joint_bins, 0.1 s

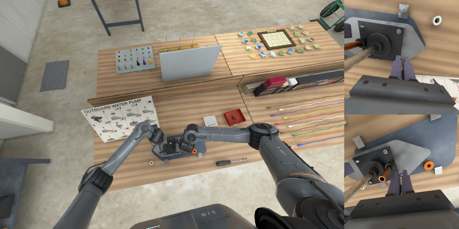R joints 40 30 -89 98 -63 -46 -26, 291 -95 104, 4 4 -100, -14 -99 -4, 9. L joints 26 13 -56 78 -77 -58 121, 354 37 103, -3 -4 -100, 9 99 -4, 9. Torso joints 659. Base. Head -12 69. Camera 215 -11 967, 36 -7 -93, -20 -98 0

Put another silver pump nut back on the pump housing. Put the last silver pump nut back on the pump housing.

129 124 125 127 129 128 118 17 127 124 131 124 130 124 138 17 128 128 128 128 128 128
